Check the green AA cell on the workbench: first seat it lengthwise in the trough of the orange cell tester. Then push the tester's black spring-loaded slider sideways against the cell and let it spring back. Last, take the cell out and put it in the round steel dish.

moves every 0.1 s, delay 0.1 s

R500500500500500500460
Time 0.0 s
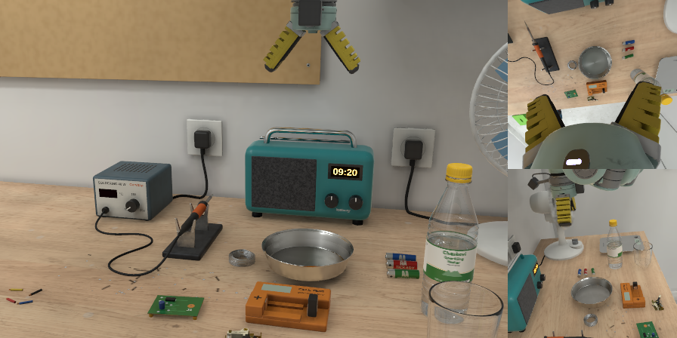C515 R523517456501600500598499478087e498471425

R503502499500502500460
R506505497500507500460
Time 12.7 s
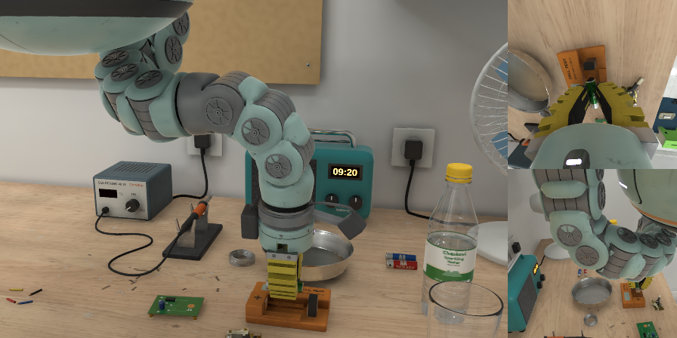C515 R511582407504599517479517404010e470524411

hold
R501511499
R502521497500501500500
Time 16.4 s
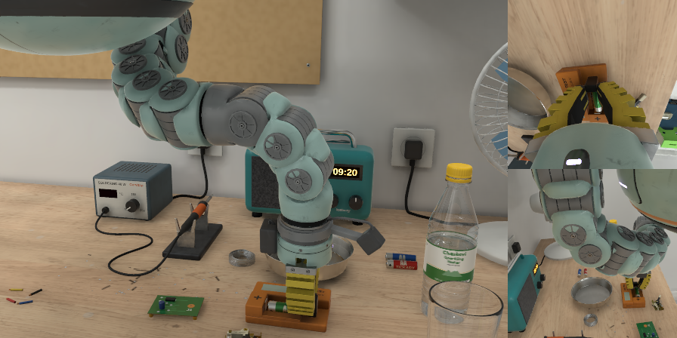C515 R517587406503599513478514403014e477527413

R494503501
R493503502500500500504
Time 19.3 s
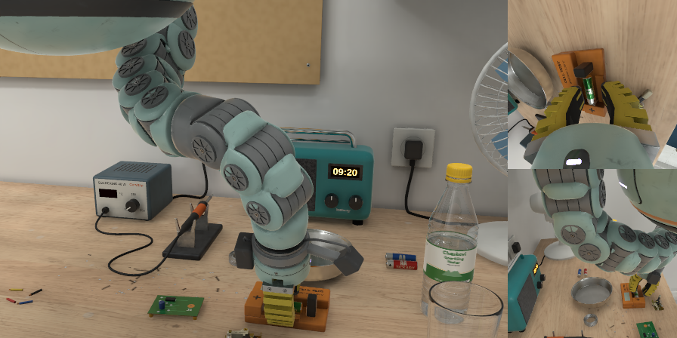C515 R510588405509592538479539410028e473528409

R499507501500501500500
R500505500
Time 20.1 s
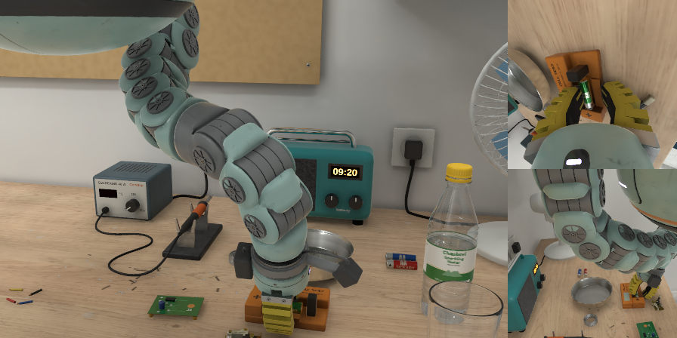C515 R510591405510591541479542412028e475530409

hold
R500502499
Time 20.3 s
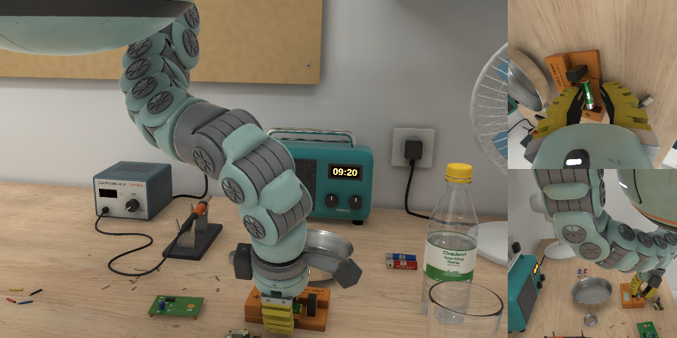C515 R510591405510591541479542412023e475530409

R500501499502500499500
R500501499504500499492
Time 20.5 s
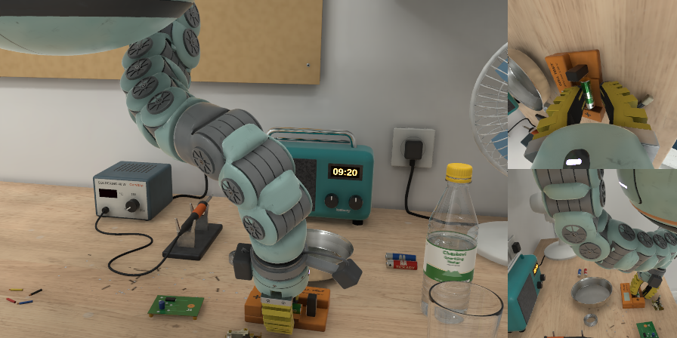C515 R510591405510591541479542412023e475530408

R500500499504500499500
R499499499504500499500
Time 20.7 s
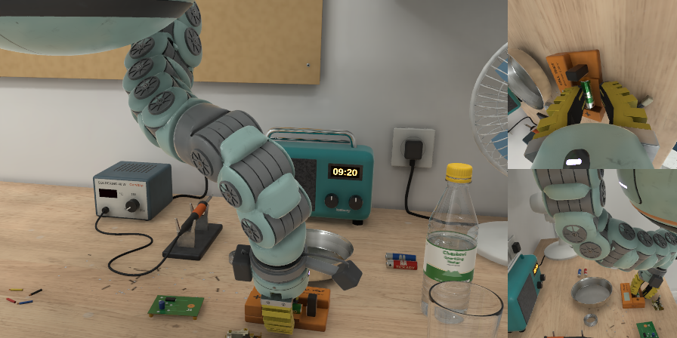C515 R510590404511589544480545413022e476530408

R499498499
hold
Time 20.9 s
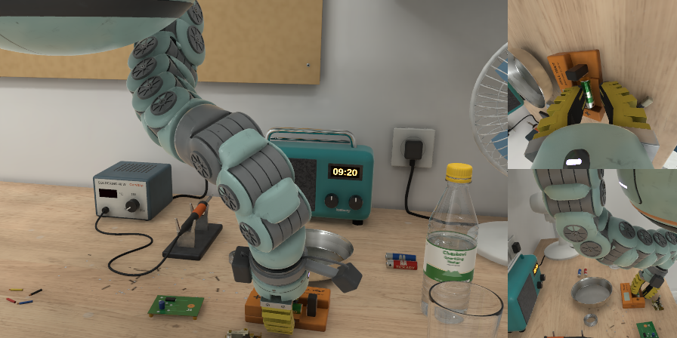C515 R510590404511588547480548415021e477529407

R500499500
R500499500
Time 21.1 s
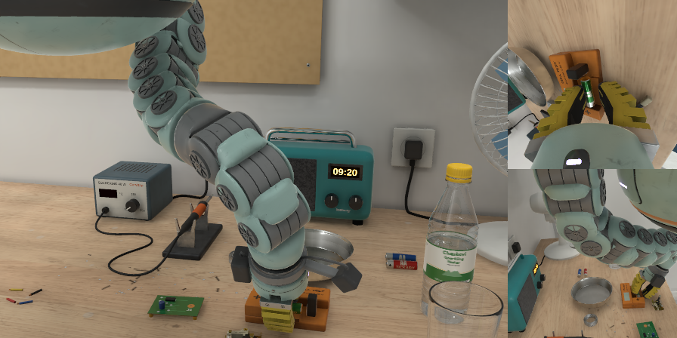C515 R510590404512587547480549415019e477529407

R499499499500500500507
R499499498
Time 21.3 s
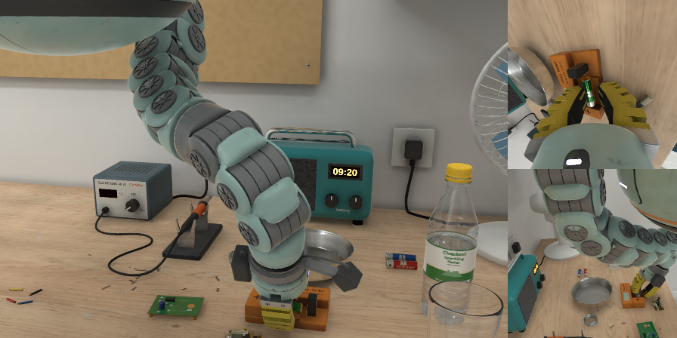C515 R510589404511587547480549415017e477529407

R499500497
R499500496
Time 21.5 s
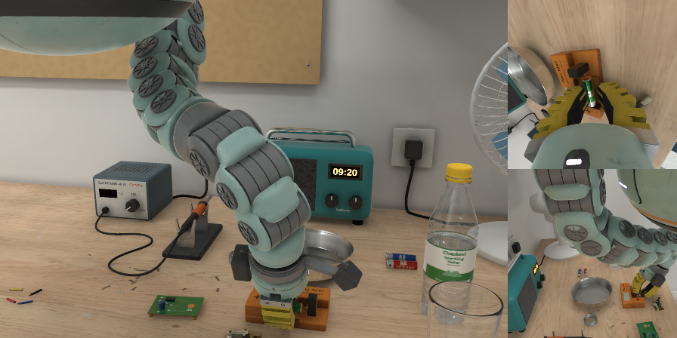C515 R510589404512587547480549415015e477529407

R499500497
R499500497
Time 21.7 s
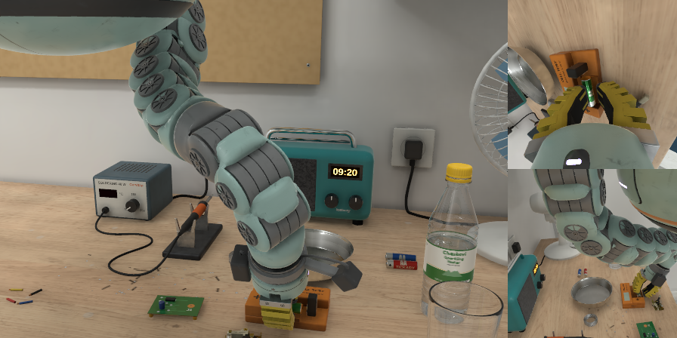C515 R510589403512587548480549415015e478528406

R499501498
hold
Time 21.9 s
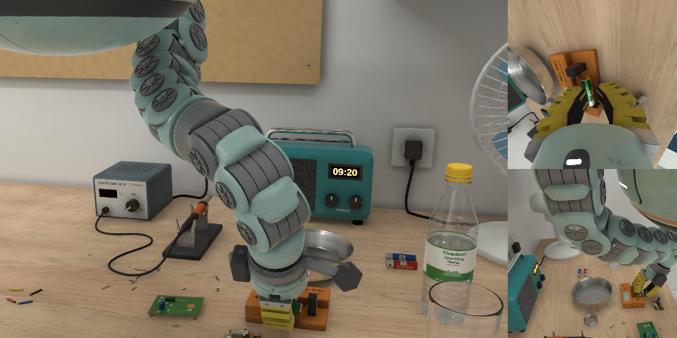C515 R510589403512587547480549415015e478528406

hold
hold
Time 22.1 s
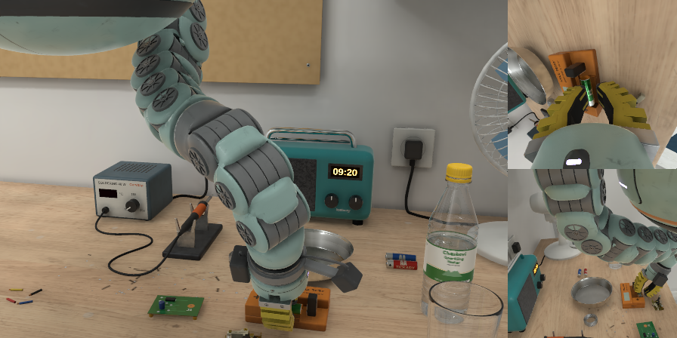C515 R510589402512587547480549415015e478528406

hold
hold
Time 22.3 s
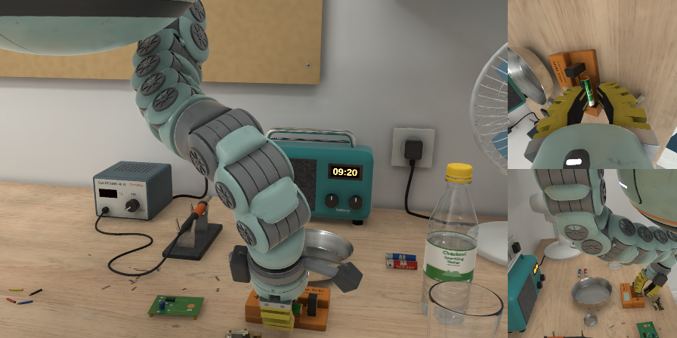C515 R510589402512587547480549415015e478528406

hold
R499501499
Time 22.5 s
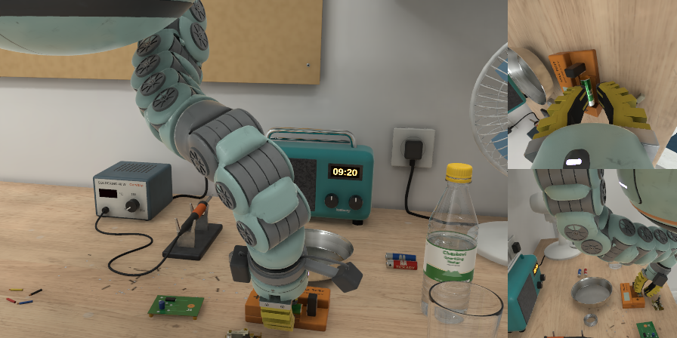C515 R510589402512587547480549415015e478528406

hold
R498501498
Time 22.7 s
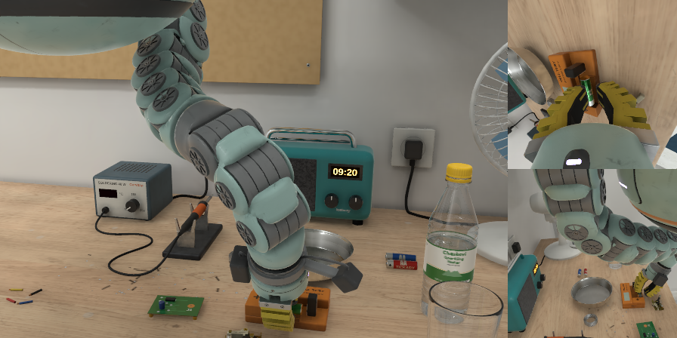C515 R510589402512587547480549415015e478528406

hold
R499501498
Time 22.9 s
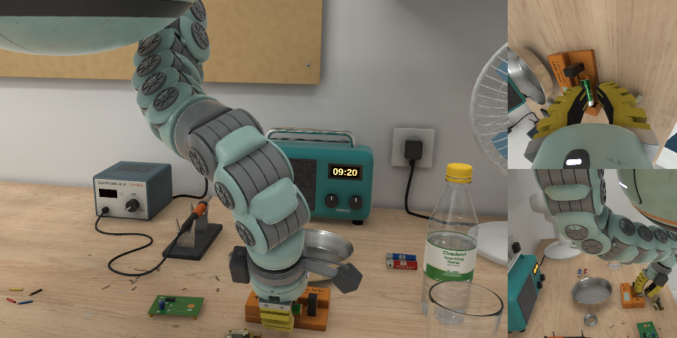C515 R509589402512587547480549415015e478528406

R500501498
hold
